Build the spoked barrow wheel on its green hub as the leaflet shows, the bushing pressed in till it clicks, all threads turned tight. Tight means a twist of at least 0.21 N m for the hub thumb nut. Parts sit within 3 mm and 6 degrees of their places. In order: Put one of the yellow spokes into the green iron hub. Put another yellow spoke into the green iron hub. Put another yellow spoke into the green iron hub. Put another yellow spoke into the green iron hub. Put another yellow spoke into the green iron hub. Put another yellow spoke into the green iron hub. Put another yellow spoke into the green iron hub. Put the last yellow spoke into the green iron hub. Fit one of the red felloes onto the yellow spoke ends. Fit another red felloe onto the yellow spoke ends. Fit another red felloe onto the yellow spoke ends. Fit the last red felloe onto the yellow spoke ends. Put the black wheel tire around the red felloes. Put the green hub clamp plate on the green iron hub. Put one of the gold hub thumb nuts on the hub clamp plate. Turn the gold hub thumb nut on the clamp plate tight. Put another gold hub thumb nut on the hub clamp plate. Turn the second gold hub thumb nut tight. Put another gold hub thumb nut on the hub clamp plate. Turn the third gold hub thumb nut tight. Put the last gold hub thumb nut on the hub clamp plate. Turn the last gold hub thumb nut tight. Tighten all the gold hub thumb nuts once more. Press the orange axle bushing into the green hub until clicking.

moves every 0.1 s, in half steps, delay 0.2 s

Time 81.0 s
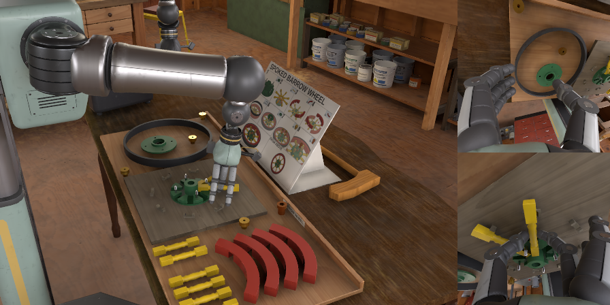C530 R492695542477597498502498400011t500484645i523591638m500512647r477591638e505589479 L448657656503597476544477413064t500542645i523461647m500461647r477461647e377561661

hold
R496500499
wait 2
R496498499t500502499m500495498
R496496499t500501500m500498500
R497494498t500499500m500501500
R497492498
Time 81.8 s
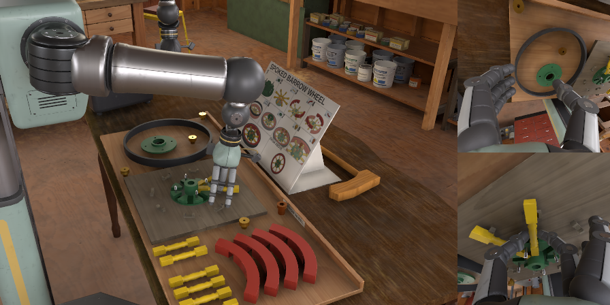C530 R491696542478597498502498400011t500484645i523591638m500513647r477591638e505590480 L448657656503597476544477413064t500542645i523461647m500461647r477461647e377561661

R497488498t500499500
R500482497t500498500m500501500
R500474497t500497500i500504497m500504500r500504497
R499470494t500496500i500508495m500505500r500508495
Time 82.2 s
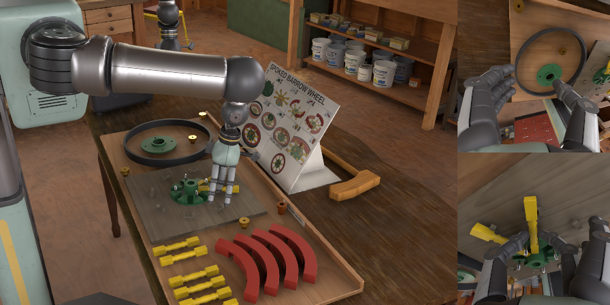C530 R491694542477597498502498400013t500483645i523591638m500513647r477591638e506588479 L448657656503597476544477413064t500542645i523461647m500461647r477461647e377561662

R497472483500498500500t500498500i500509493r500509494
R499476467501496498500i500507494r500507494
R498480437502494497500i500505496r500504496
R498482410503492495500r500503497e503476419
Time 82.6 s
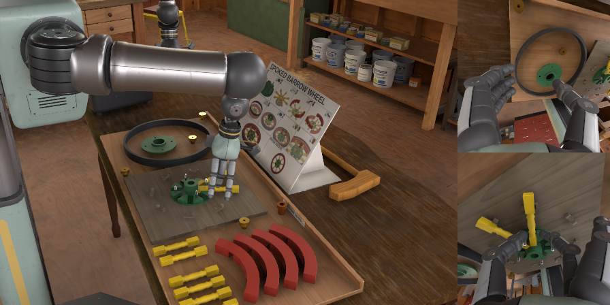C530 R491688540478597498503498400021t500480645i523598633m500518647r477599632e506585475 L448657656503597476544477413064t500542645i523461647m500461647r477461647e377561661

R497490387502490494500r500502498
R496496374502488494500
R495498369502486494500
R495500369502486494500
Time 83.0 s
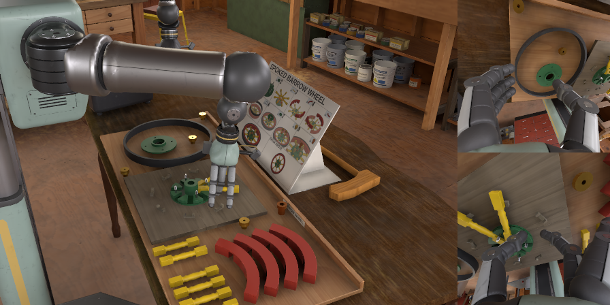C530 R491686520482598498509500400021t500480645i523603629m500518647r477598633e506581453 L448657656503597476544477413064t500542645i523461647m500461647r477461647e377561661

R497500370502488494500r500505495
R497498373502488494500
R495500372502488494500
R494500373502488494500
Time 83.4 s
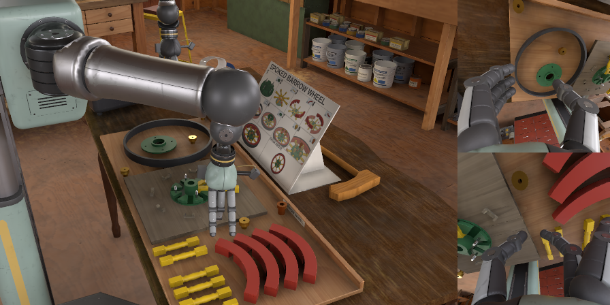C530 R491686491488599499519501402021t500480645i523602629m500518647r477597634e495579424 L448657656503597476544477413064t500542645i523461647m500461647r477461647e377561661

R494500373500486493500
R498500376500486493500
R496500374500488493500
R496502377500488493500
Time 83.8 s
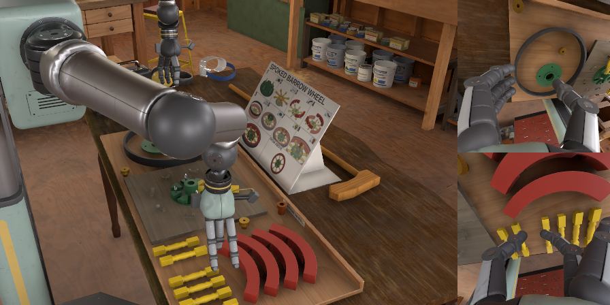C530 R491686463493600499529501404021t500480645i523602629m500519647r477598633e474579399 L448657656503597476544477413064t500542645i523461647m500461647r477461647e377561661

R496512392500488493500
R498522410501490496500e420510468
R498528440500494497500
R499528470
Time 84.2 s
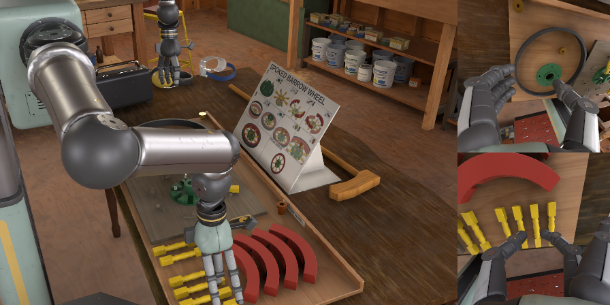C530 R490687438499600500537500407021t500480645i523602629m500519647r477598633e451580386 L448657656503597476544477413064t500542645i523461647m500461647r477461647e377561661

R498518486
R498506496e507492500
R497500500
hold
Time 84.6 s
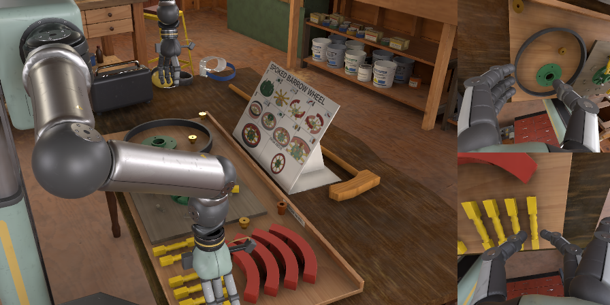C530 R491692431500600500539500408021t500480645i523602629m500519647r477598633e449580386 L449657656503597476544477413064t500542645i523461647m500461647r477461647e377561661

hold
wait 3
R499500502
R498500503
hold
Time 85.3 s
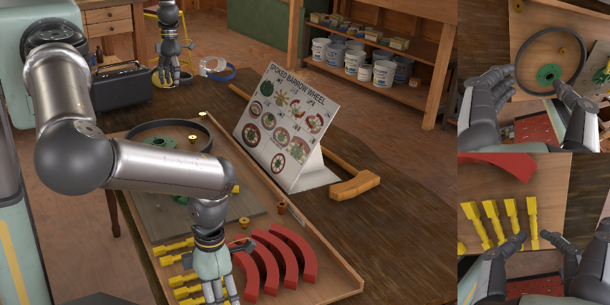C530 R491692431500600500539500408021t500480645i523602629m500519647r477598633e450580386 L449657656503597476544477413064t500542645i523461647m500461647r477461647e377561661

hold
hold
R498514496
R498532496501498498500
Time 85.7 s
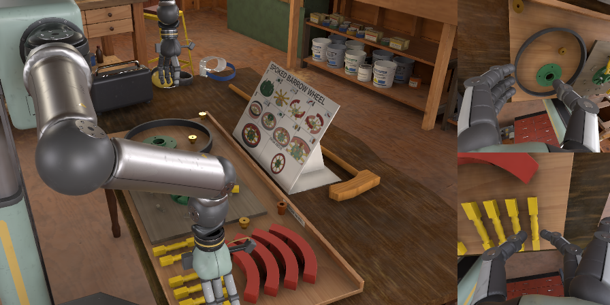C530 R491693432500600500539500408021t500480645i523602629m500519647r477598633e450580386 L448657656503597476544477413064t500542645i523461647m500461647r477461647e377561661

R498536496
R498530499
R500516500
R500504500
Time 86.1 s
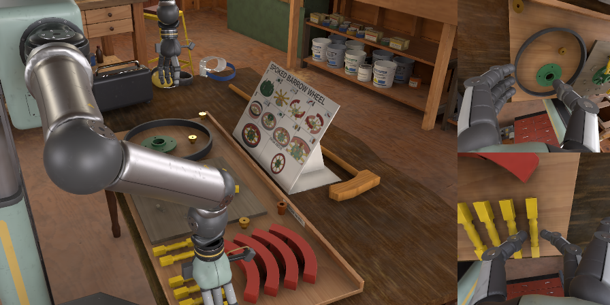C530 R491700431500600500540500408021t500480645i523602629m500519647r477598633e453580387 L449657656503597476544477413064t500542645i523461647m500461647r477461647e377561661

R498502499
hold
Rt500502500m500497500
R498500499t500506500m500494500
hold
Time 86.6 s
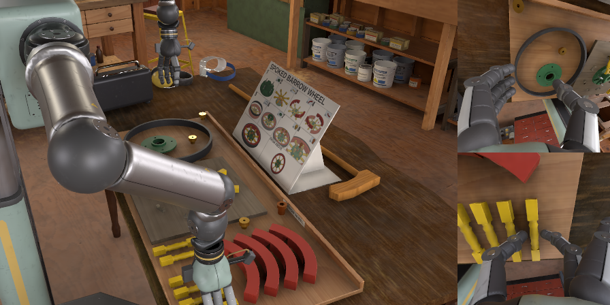C530 R491700431500600500540500408021t500480645i523602629m500519647r477598633e454580388 L448657656503597476544477413064t500542645i523461647m500461647r477461647e377561661

Rm500493499
R497500500t500503499m500493498r500504496
Rt500504499i500497502m500491497r500502498
R497498500t500504498i500495504r500499500
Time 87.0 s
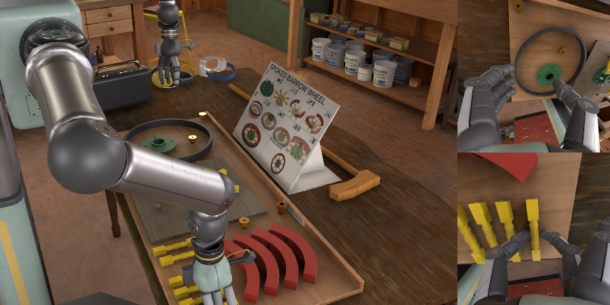C530 R491700431501600500539500408013t500485645i523602629m500516647r477598633e454580388 L448657656503597476544477413064t500542645i523461647m500461647r477461647e377561661

R497494500i500495504r500499501
R497488500i500494505
R498476499i500494505r500501499
R499460502500502500500
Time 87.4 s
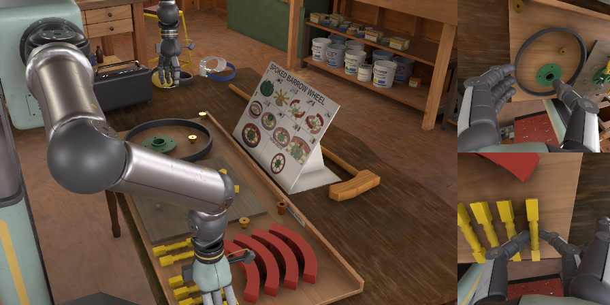C530 R490699431500600500540500408012t500485645i523597634m500515647r477595636e453580387 L449657656503597476544477413064t500542645i523461647m500461647r477461647e377561661

R497442518500508500500
R498432538500514500500i500499500r500498502
R497440567500522500500i500501499r500496503
R496458593500532500500i500500499
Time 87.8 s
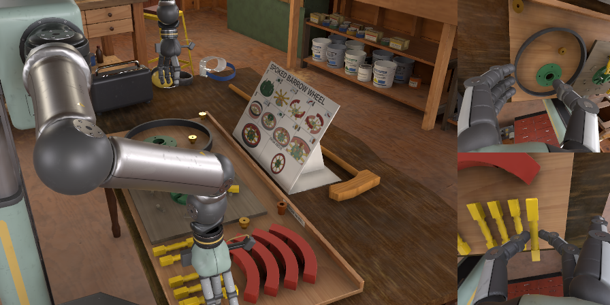C530 R490688435500600500534500406012t500485645i523592638m500515647r477595635e450579386 L448657656503597476544477413064t500542645i523461647m500461647r477461647e377561661

R495478611500538500500i500497502r500499501
R496492620500542500500
R495498621500544500500
R495498621501544498500i500498501r500502498
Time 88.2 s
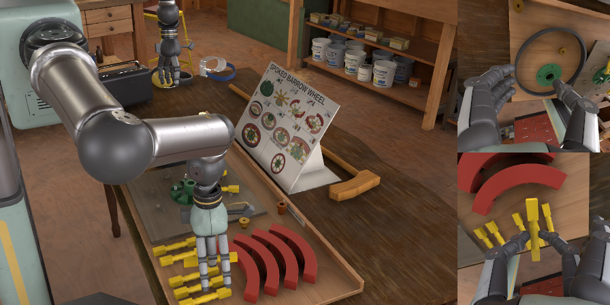C530 R489682459500600500508500400012t500485645i523591638m500515647r477593637e469580396 L449657656503597476544477413064t500542645i523461647m500461647r477461647e377561661

R494498623503544500500
R492498622503544500500e595508622
R494498623501544498500e589496630
R495498621501544498500e575488639
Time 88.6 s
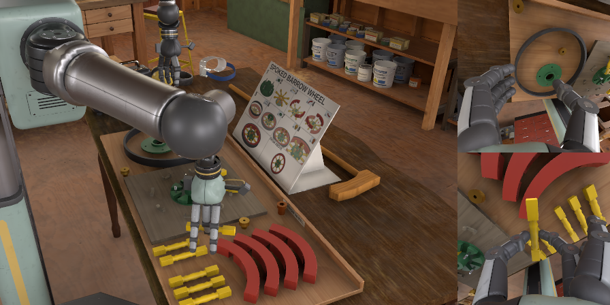C530 R488682486500600500475500403012t500485645i523588640m500515647r477591639e492582419 L449657656503597476544477413064t500542645i523461647m500461647r477461647e377562661

R495498621503544500500e556490638
R493502620503544500500e543486641
R496512605503538500500e525498623
R496524585501532498500e514516598
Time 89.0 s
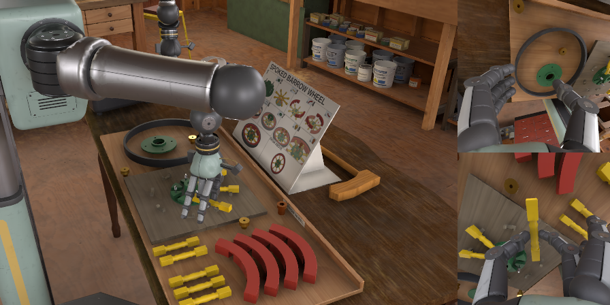C530 R487683513500600500445500416012t500485645i523588639m500515647r477590639e505579450 L448657656503597476544477413064t500542645i523461647m500461647r477461647e377562661

R495534555503522500500e504528564
R498536530503512500500
R500526510
R500514500
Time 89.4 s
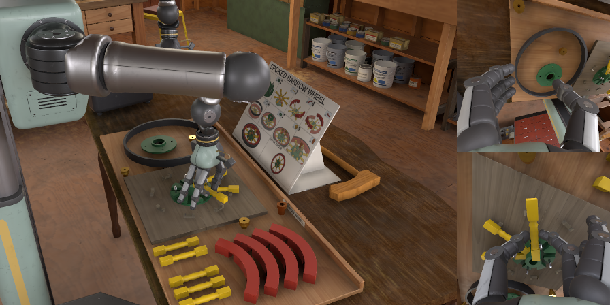C530 R486689527500600500431500427012t500485645i523588639m500515647r477590639e507584465 L448657656503597476544477413064t500542645i523461647m500461647r477461647e377561661

R500506497
R500502497500500500500
hold
hold
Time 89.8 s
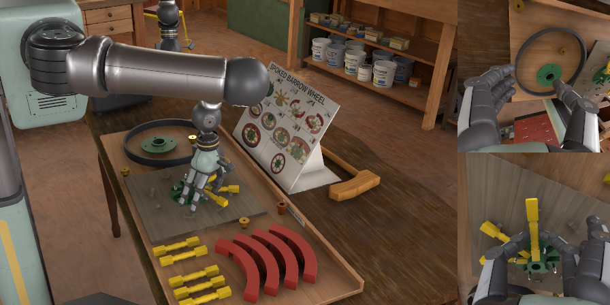C530 R486692528500600500431500427012t500485645i523588639m500515647r477590639e507585466 L448657656503597476544477413064t500542645i523461647m500461647r477461647e377561661

hold
hold
R499498494
hold
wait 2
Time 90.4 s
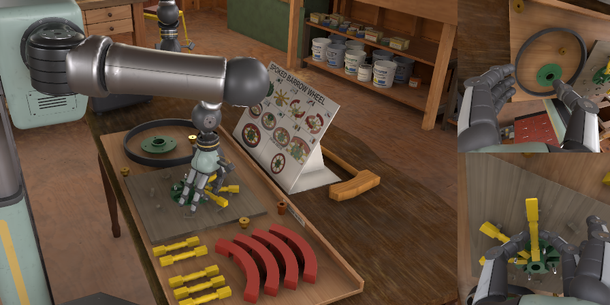C530 R486692527500600500431500427012t500485645i523588639m500515647r477590639e507585466 L448657656503597476544477413064t500542645i523461647m500461647r477461647e377561661

R498504499497502500500
R499510502496502502500
R497510500
R496508499499500502500
R497506498
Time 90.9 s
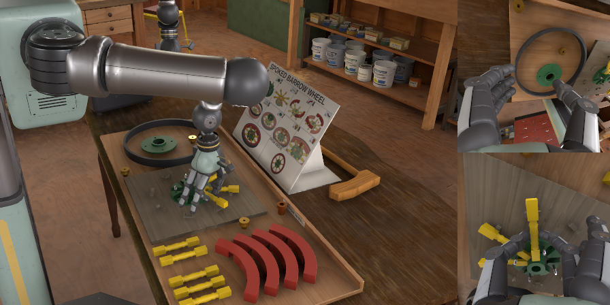C530 R486693528499600498431498428012t500485645i523588639m500515647r477590639e507586468 L448657656503597476544477413064t500542645i523461647m500461647r477461647e377561661

R498504496
R500504497
R500506500
R499508502
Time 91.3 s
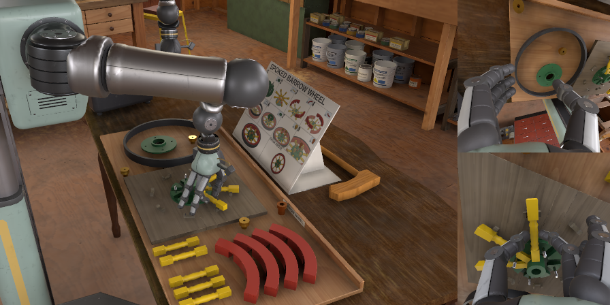C530 R486694528499600498431498428012t500485645i523588639m500515647r477590639e506587468 L448657656503597476544477413064t500542645i523461647m500461647r477461647e377561661

R498508499
R497504498
R496500499
hold
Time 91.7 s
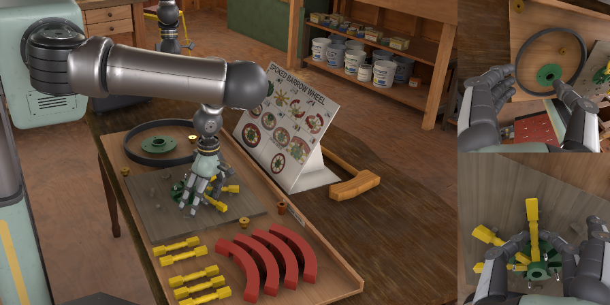C530 R486696528499600498431498428012t500485645i523588639m500515647r477590639e506588469 L448657656503597476544477413064t500542645i523461647m500461647r477461647e377561661

hold
hold
R500498497t500502500m500497499r500502498
R500496497t500499500m500499500r500501500
R500494497m500501500
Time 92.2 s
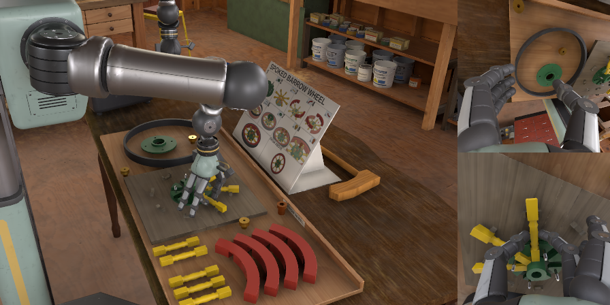C530 R485696528499600498431498428012t500485645i523588639m500515647r477590639e506588469 L448657656503597476544477413064t500542645i523461647m500461647r477461647e377561661

R500492497
R498486499t500499500m500501500
R498482499m500502500r500499501
R500476497t500496500i500505497m500504500r500504497
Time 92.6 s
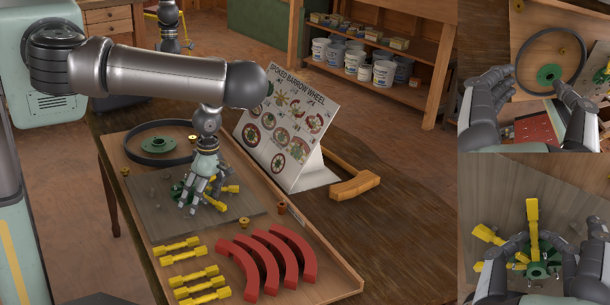C530 R485695528499600498431498428014t500484645i523588639m500516647r477590639e506587469 L448657656503597476544477413064t500542645i523461647m500461647r477461647e377561661

R499470494i500509494m500503500r500508494
R499472484500496500500i500511492m500502499r500509493
R498476472500490500500i500509493
R499478446500480500500i500506495
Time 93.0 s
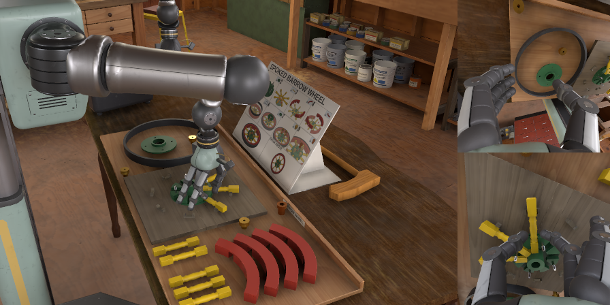C530 R485689527499600498431498427020t500481645i523596635m500519647r477596635e507584467 L448657656503597476544477413064t500542645i523461647m500461647r477461647e377561661

R499480418500470500500r500504496
R500488397502462501500i500502498e483480400
R499496384500456503500e472484387
R500500380500454500500r500504496e462486377
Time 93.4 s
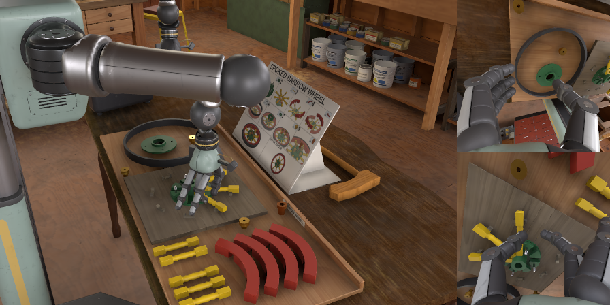C530 R486685511499600498448498414021t500480645i523601630m500519646r477599632e505580450 L448657656503597476544477413064t500542645i523461647m500461647r477461647e377561661

R498500378500454500500r500504496
R498500381499456502500
R497500380499454502500
R499500384500454500500
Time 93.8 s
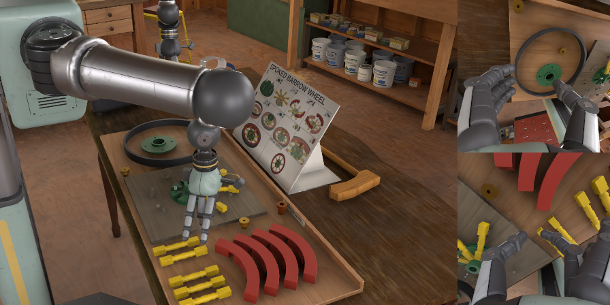C530 R486685485500600499480499402021t500480645i523602629m500519646r477599633e494578422 L448657656503597476544477413064t500542645i523461647m500461647r477461647e377561661

R497500383500454500500r500504496
R499500384500456500500m500499500
R499504387500456500500
R499514398500460500500r500504496
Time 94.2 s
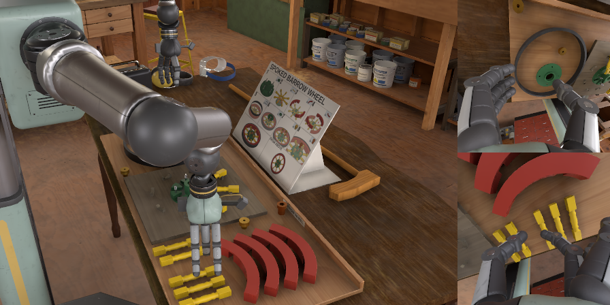C530 R486685459500600500514500401021t500480645i523602629m500519646r477598633e470579397 L448657656503597476544477413064t500542645i523461647m500461647r477461647e377561661

R499524418500468500500
R500528448498478499500
R501526471497488500500
R501516488r500504496
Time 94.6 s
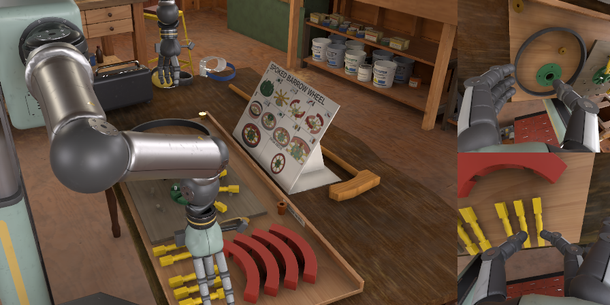C530 R487691440500600500538500407020t500480645i523602629m500518646r477598633e453580387 L448657656503597476544477413064t500542645i523461647m500461647r477461647e377561661

R498508496500498500500
hold
hold
Rr500504496
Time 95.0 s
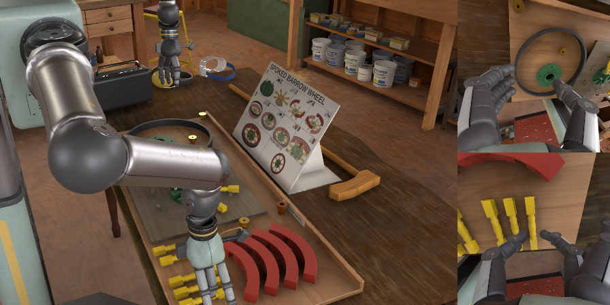C530 R487692439500600500539500408020t500480645i523602629m500518646r477598633e453580387 L449657656503597476544477413064t500542645i523461647m500461647r477461647e377561661

hold
hold
hold
R499498502r500504496
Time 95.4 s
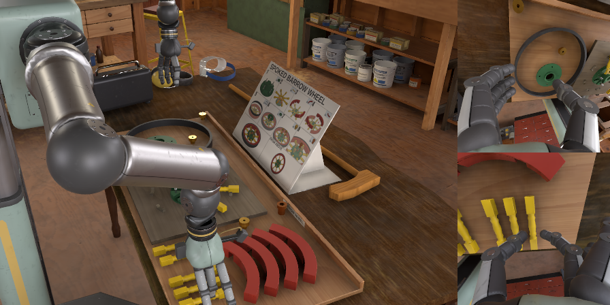C530 R487692440500600500539500408020t500480645i523602629m500518646r477598634e453580387 L449657656503597476544477413064t500542645i523461647m500461647r477461647e377561661

R498498503
hold
hold
hold
R497516500r500504497
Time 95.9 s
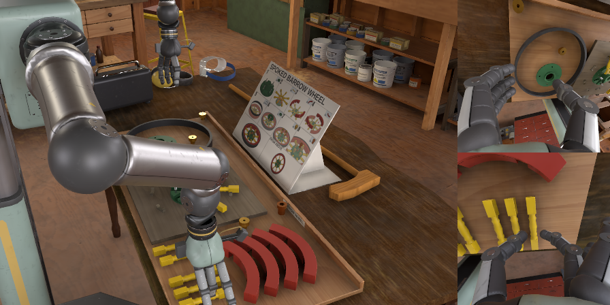C530 R487692440500600500539500408020t500480645i523602629m500518646r477597634e454580388 L448657656503597476544477413064t500542645i523461647m500461647r477461647e377561661

R496534499
R496538499
R497532500r500504496
R500516500
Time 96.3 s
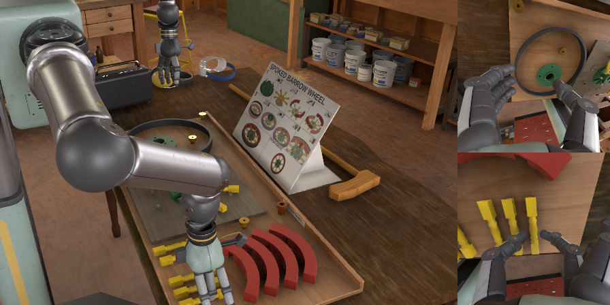C530 R486698440500600500539500408020t500480645i523602629m500518646r477599632e457581389 L448657656503597476544477413064t500542645i523461647m500461647r477461647e377561661

R498504499r500504497
hold
hold
Rt500501500m500499500r500501499
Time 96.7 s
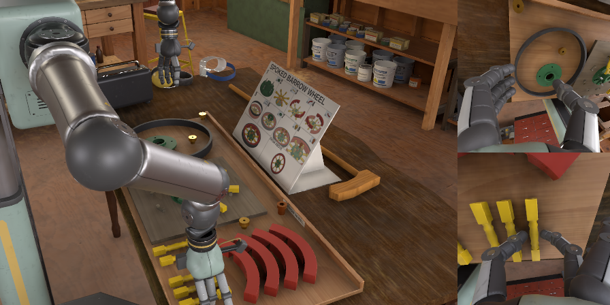C530 R487700440500600500539500408020t500480645i523602629m500518646r477601630e458581390 L448657656503597476544477413064t500542645i523461647m500461647r477461647e377561661

R498500499t500504500m500496500
hold
Rt500505500m500496500
Rt500505500m500496500
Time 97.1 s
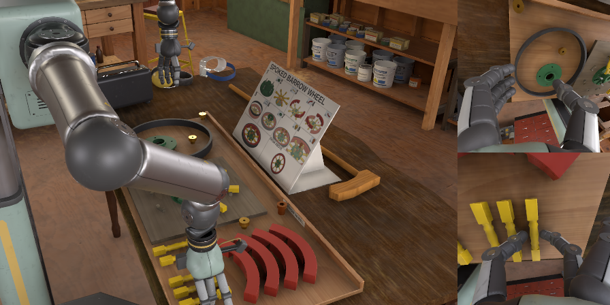C530 R487700440500600500539500408017t500481645i523602629m500516646r477602629e459581390 L448657656503597476544477413064t500542645i523461647m500461647r477461647e377561661

Rt500503500m500499500
Rt500504498i500498502m500495498r500498502
Ri500496504r500495505
Rt500505498i500494505m500494498r500494505
Ri500494505
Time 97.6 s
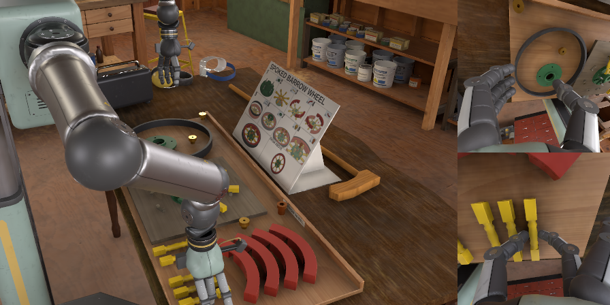C530 R487700440500600500539500408012t500483645i523601630m500513646r477601631e459581390 L448657656503597476544477413064t500542645i523461647m500461647r477461647e377561661

Ri500495504r500496503
Ri500494504r500496503
R498498499r500495503
R498496499
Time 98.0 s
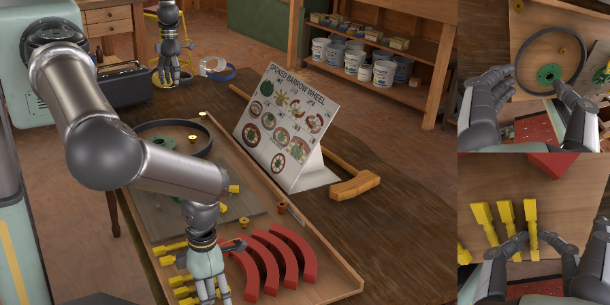C530 R487700440500600500539500408012t500483645i523595636m500513646r477595635e459581390 L448657656503597476544477413064t500542645i523461647m500461647r477461647e377561661

R498490499i500497502r500496502
R498474499r500497502
R498458503500502500500
R496440519500510500500
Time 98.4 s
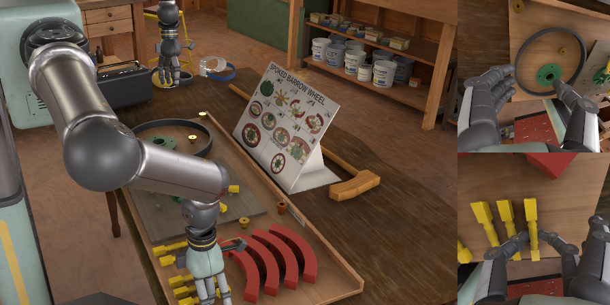C530 R487698440500600500539500408012t500484645i523590639m500513646r477590638e457581389 L449657656503597476544477413064t500542645i523461647m500461647r477461647e377561661

R494430540500518500500
R491440567500532500500
R488460592500544500500
R487480608500550500500
